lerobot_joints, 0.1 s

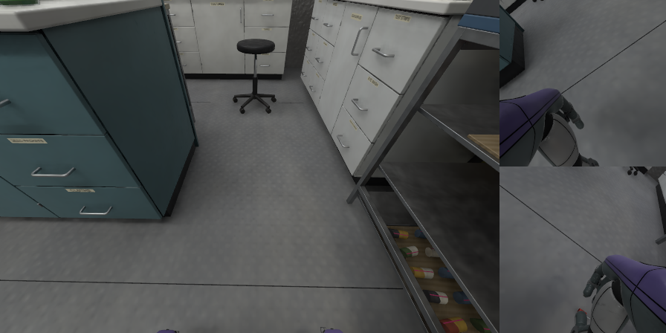R joints 20 37 -35 92 -15 -35 60, 273 -232 111, -25 -2 -97, 97 0 -25, 13, tips 17 27 107, 18 67 108, 6 43 75, -10 40 66. L joints 14 27 -21 92 -5 -33 39, 270 230 112, -26 0 -97, -97 0 26, 33, tips 15 -14 125, 15 -79 125, 6 -44 74, -10 -40 66. Torso joints 15. Base. Head 0 45. Camera 288 0 888, 71 0 -70, 0 -100 0
{"right_j1.pos": 20.4, "right_j2.pos": 36.5, "right_j3.pos": -35.4, "right_j4.pos": 91.7, "right_j5.pos": -14.5, "right_j6.pos": -34.6, "right_j7.pos": 60.3, "right_grip.pos": 14, "right_thumb_x.pos": 17.2, "right_thumb_y.pos": 26.6, "right_thumb_z.pos": 106.5, "right_index_x.pos": 17.7, "right_index_y.pos": 66.6, "right_index_z.pos": 107.9, "right_middle_x.pos": 6.2, "right_middle_y.pos": 43.4, "right_middle_z.pos": 74.6, "right_ring_x.pos": -9.8, "right_ring_y.pos": 40.4, "right_ring_z.pos": 66.3, "left_j1.pos": 14.3, "left_j2.pos": 27.4, "left_j3.pos": -20.8, "left_j4.pos": 92.0, "left_j5.pos": -5.4, "left_j6.pos": -32.5, "left_j7.pos": 38.5, "left_grip.pos": 34, "left_thumb_x.pos": 14.6, "left_thumb_y.pos": -13.8, "left_thumb_z.pos": 124.7, "left_index_x.pos": 15.0, "left_index_y.pos": -79.3, "left_index_z.pos": 125.1, "left_middle_x.pos": 6.5, "left_middle_y.pos": -43.5, "left_middle_z.pos": 74.4, "left_ring_x.pos": -9.7, "left_ring_y.pos": -40.4, "left_ring_z.pos": 65.9, "t1.pos": 14.9, "forward.pos": 0.0, "left.pos": 0.0, "turn_left.pos": 0.0, "pan.pos": 0.1, "tilt.pos": 44.7}

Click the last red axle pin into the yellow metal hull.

{"right_j1.pos": 20.1, "right_j2.pos": 34.2, "right_j3.pos": -34.1, "right_j4.pos": 89.5, "right_j5.pos": -20.8, "right_j6.pos": -34.3, "right_j7.pos": 61.4, "right_grip.pos": 14, "right_thumb_x.pos": 17.2, "right_thumb_y.pos": 27.2, "right_thumb_z.pos": 106.9, "right_index_x.pos": 17.7, "right_index_y.pos": 66.7, "right_index_z.pos": 108.0, "right_middle_x.pos": 6.2, "right_middle_y.pos": 43.4, "right_middle_z.pos": 74.7, "right_ring_x.pos": -9.8, "right_ring_y.pos": 40.4, "right_ring_z.pos": 66.3, "left_j1.pos": 14.4, "left_j2.pos": 27.3, "left_j3.pos": -20.8, "left_j4.pos": 91.8, "left_j5.pos": -5.4, "left_j6.pos": -32.4, "left_j7.pos": 38.5, "left_grip.pos": 35, "left_thumb_x.pos": 14.8, "left_thumb_y.pos": -14.5, "left_thumb_z.pos": 124.7, "left_index_x.pos": 15.0, "left_index_y.pos": -79.4, "left_index_z.pos": 125.0, "left_middle_x.pos": 6.5, "left_middle_y.pos": -43.5, "left_middle_z.pos": 74.0, "left_ring_x.pos": -9.7, "left_ring_y.pos": -40.4, "left_ring_z.pos": 65.6, "t1.pos": 15.7, "forward.pos": -0.1, "left.pos": -0.1, "turn_left.pos": 0.0, "pan.pos": 0.1, "tilt.pos": 44.7}
